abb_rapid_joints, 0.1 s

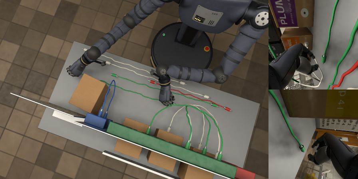R joints 16 30 18 83 -3 -55 -33, 552 -635 54, 1 -74 -67, 100 1 0, 14, tips 16 26 124, 15 67 126, 7 43 74, -10 40 66, -21 39 59. L joints 51 -3 -79 80 -7 -111 37, 535 0 53, 13 73 -67, -98 17 0, 11, tips 15 -28 125, 15 -65 125, 6 -44 75, -10 -40 66, -21 -39 59. Torso joints 608. Base. Camera 733 -136 1345, -15 -7 -99, -34 94 -2
T_ROB_R: MoveAbsJ [15.6,29.6,17.7,83.5,-2.5,-54.9,-32.5], vmax, fine, tool0;
T_ROB_R: g_MoveTo 13.8;
T_ROB_R: Set_thumb [15.6,26.5,123.9];
T_ROB_R: Set_index [14.9,67.1,125.8];
T_ROB_R: Set_middle [6.6,43.4,74.2];
T_ROB_R: Set_ring [-9.9,40.3,65.9];
T_ROB_R: Set_little [-21.3,38.6,59.3];
T_ROB_L: MoveAbsJ [51.4,-3.4,-79.1,79.9,-7.1,-111.2,37.2], vmax, fine, tool0;
T_ROB_L: g_MoveTo 11.5;
T_ROB_L: Set_thumb [14.9,-27.8,124.5];
T_ROB_L: Set_index [15.4,-65.0,125.3];
T_ROB_L: Set_middle [6.4,-43.7,74.6];
T_ROB_L: Set_ring [-9.7,-40.2,65.8];
T_ROB_L: Set_little [-21.4,-39.1,59.4];
Set_torso [607.8];
Set_base [0.0,0.0,0.0];

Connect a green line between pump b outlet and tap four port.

T_ROB_R: MoveAbsJ [14.9,28.7,17.5,81.5,-3.7,-52.1,-31.6], vmax, fine, tool0;
T_ROB_R: g_MoveTo 13.6;
T_ROB_R: Set_thumb [16.3,26.5,124.0];
T_ROB_R: Set_index [14.7,66.6,125.2];
T_ROB_R: Set_middle [6.4,42.9,73.9];
T_ROB_R: Set_ring [-10.0,40.2,65.8];
T_ROB_R: Set_little [-20.8,38.7,59.2];
T_ROB_L: MoveAbsJ [52.5,-6.2,-81.6,72.5,-3.7,-111.7,43.5], vmax, fine, tool0;
T_ROB_L: g_MoveTo 13.6;
T_ROB_L: Set_thumb [14.9,-26.4,124.5];
T_ROB_L: Set_index [14.4,-66.9,125.3];
T_ROB_L: Set_middle [6.4,-43.8,73.8];
T_ROB_L: Set_ring [-9.7,-40.2,65.9];
T_ROB_L: Set_little [-21.1,-39.2,59.8];
Set_torso [606.7];
Set_base [0.1,0.0,0.0];
